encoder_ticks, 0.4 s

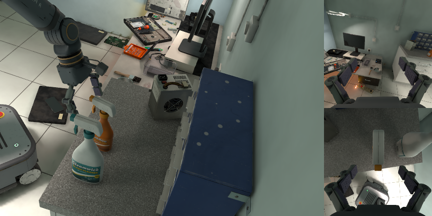R joints -49 70 89 37 -34 88, 250 -603 147, 17 -32 -93, -88 -48 1, 106. L joints -13 33 65 143 -65 64, 443 307 241, 69 -72 -7, -70 -69 16, 106. Torso joints 934. Camera -76 -1161 789, 55 48 -68, 77 -61 19
1485,2841,3060,2464,1659,3044,106,1900,2428,2784,3670,1310,2773,106,934

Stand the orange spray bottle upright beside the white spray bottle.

1373,2843,3213,2263,1607,3286,106,1901,2428,2784,3669,1311,2774,106,934
